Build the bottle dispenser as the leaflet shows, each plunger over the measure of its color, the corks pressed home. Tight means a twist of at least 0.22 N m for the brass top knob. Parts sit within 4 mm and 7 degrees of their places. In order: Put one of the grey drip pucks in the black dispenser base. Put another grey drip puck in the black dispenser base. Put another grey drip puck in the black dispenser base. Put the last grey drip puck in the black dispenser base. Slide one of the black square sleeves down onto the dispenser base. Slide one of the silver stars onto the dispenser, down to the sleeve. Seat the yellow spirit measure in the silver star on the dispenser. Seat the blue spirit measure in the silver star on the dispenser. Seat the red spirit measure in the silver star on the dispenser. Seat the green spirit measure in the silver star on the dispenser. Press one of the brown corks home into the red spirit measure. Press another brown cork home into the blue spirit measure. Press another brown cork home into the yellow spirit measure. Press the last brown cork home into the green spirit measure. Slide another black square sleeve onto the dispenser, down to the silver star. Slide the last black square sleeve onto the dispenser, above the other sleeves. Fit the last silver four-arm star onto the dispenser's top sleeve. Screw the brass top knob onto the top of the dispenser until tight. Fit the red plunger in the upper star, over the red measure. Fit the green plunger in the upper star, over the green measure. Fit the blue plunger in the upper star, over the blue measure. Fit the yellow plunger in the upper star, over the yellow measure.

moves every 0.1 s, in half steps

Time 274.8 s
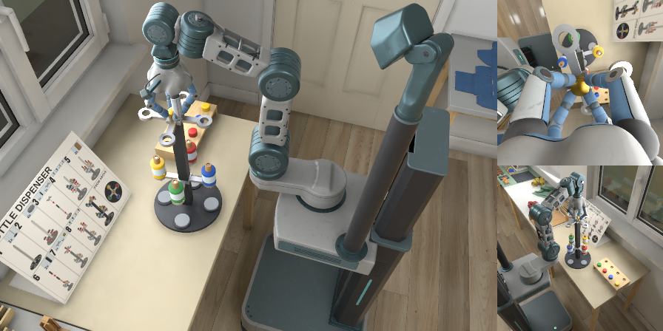C552 R451713460500600500466500594027t500476655i523500656m500522655r477500656e517675452

R501500498500604500500
R501500498500604500500e497500482
R500500497500604500500
R500500497500606500500
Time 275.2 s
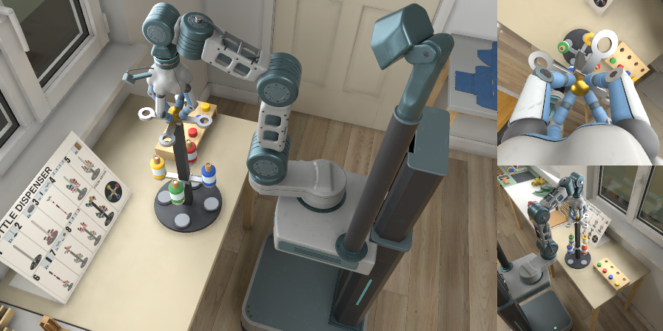C552 R451713460499600500541500591027t500476655i523500656m500522655r477500656e517675447

R498500499500606500500
R498500499500604500500
R498500499500604500500
R498500499500598500500
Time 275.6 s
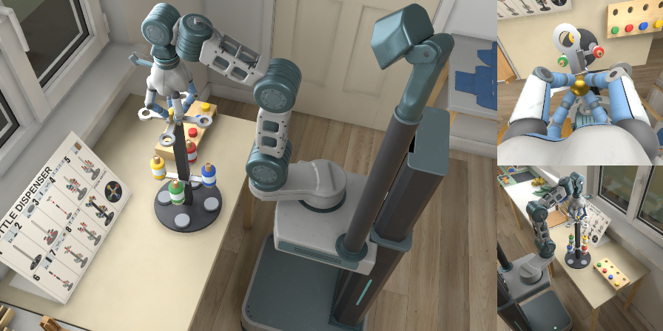C552 R451713460500600500596500527027t500476655i523500656m500522655r477500656e515675442

R498500499500562500500
R500500500500524500500t500518492i468500480r532500479
hold
hold
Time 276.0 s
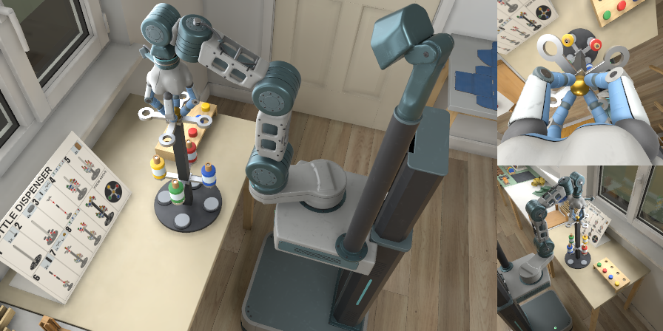C552 R451713460500600500600500499027t500476655i523500656m500522655r477500656e515675441

Rt500514493i475500486m500476486r525500485
Rt500505498i491500496m500491496r509500496
Rt500499500i501500500m500501500r499500500
Rt500497500i503500500m500503500r497500500
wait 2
Rt500499500i501500500
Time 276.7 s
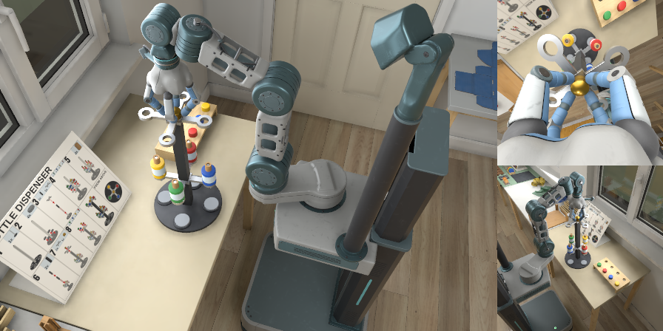C552 R451713460500600500600500499034t500473655i526500656m500526656r474500656e515675441

R498498499t500501500
R498498499500492500500t500501500
R500498500500456500500
R499500502500418500500
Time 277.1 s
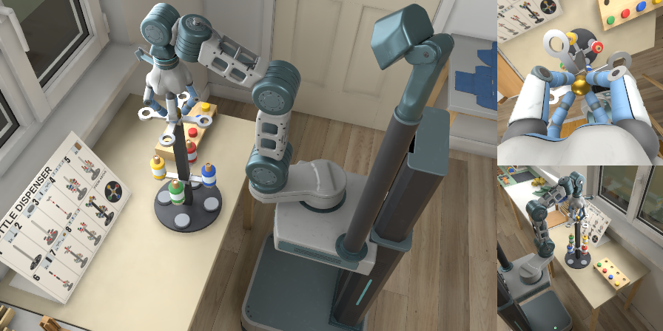C552 R451713460500600500598500521034t500474655i527500656m500526656r474500656e515675441

R499500502500400500500
R500500500500396500500
R500500500500394500500
R499500502500394500500e509498530
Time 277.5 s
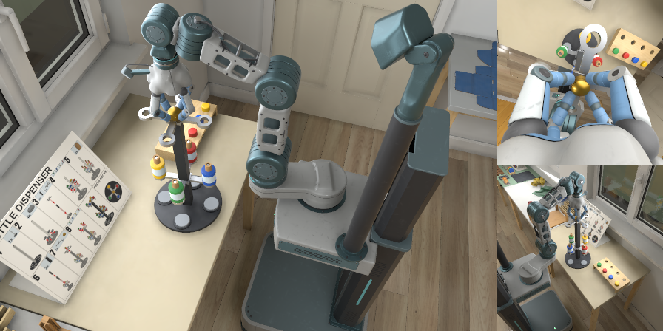C552 R451713460500600501556500583034t500474655i527500656m500526656r474500656e516675445

R499500502500396500500
R502500501497396500500
R501500498498396499500
R500500500500396500500
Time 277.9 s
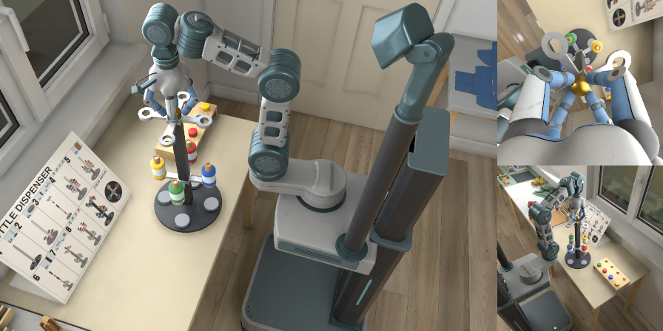C552 R451713460500600500482500598034t500474655i527500656m500526656r473500656e517675451

R499500502500396500500
R500500500498394499500
R500500500498394499500
R500500500500396500500t500499500i501500500m500502500r498500500
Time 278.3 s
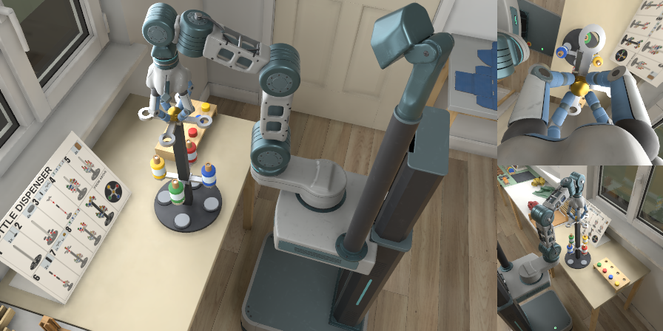C552 R450713460500600500418500557034t500474655i527500656m500526656r473500656e517675456

R500500500500396500500
R500500500498394499500
R500500500498394499500t500497501i502500501m500503501r498500501
R500500500500396500500i503500501m500503501r497500501
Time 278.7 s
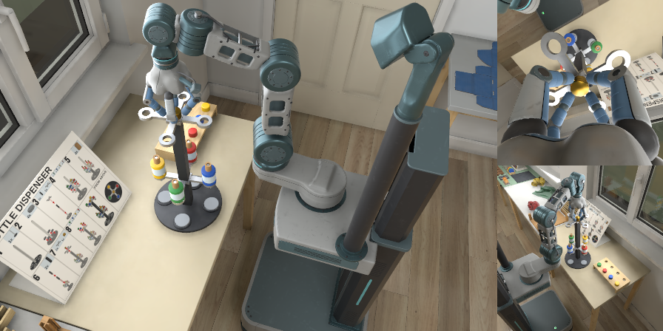C552 R450713460500600500400500493037t500472655i528500656m500528656r471500656e517675461

R500500500500396500500t500496501i503500501m500503501
R500500500500396500500t500497501i503500501
R499500502500396500500t500498501m500502501
R500498500500394500500r499500501
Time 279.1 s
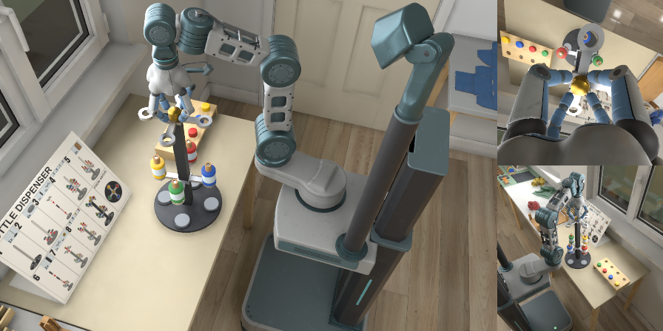C552 R450713460500600501441501419044t500468657i531500657m500531657r469500657e517675465

R500500500498394499500
R502500501498396499500
R502500501500396500500
R500500500499396502500
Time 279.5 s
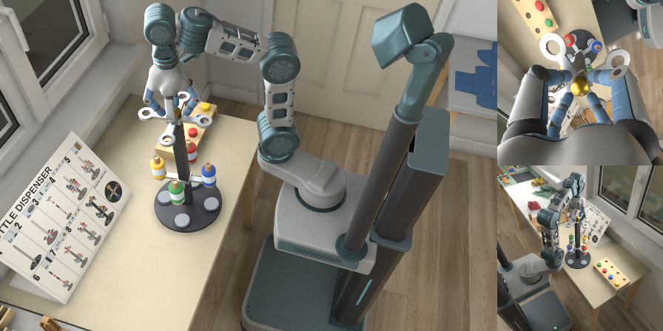C552 R451713460500600500515500401045t500468657i532500657m500532657r468500658e517675468

R500500500499396502500
R500500500500394500500t500505500i494500500m500494500r506500500
R500500500500394500500t500510500i490500500m500490500
R500500500500402500500i495500500m500495500r506500500
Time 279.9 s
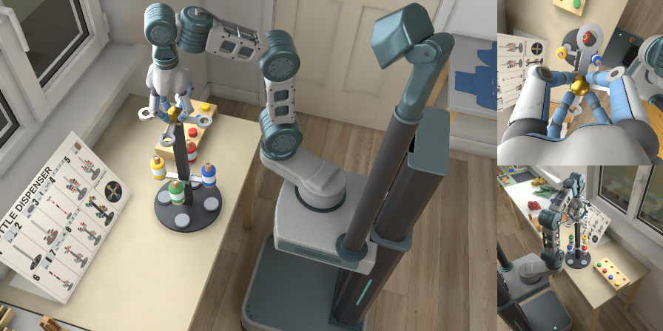C552 R451713460500600500580500439033t500474657i526500658m500526658r473500658e516675470

R500498500500438500500t500505500i495500500m500495500r506500500
R500500500500484500500t500504498i493500497m500493497r507500497
R500500500500540500500t500513494i479500490m500479490r520500490
R500500500500584500500t500517491i473500486m500473485r525500486
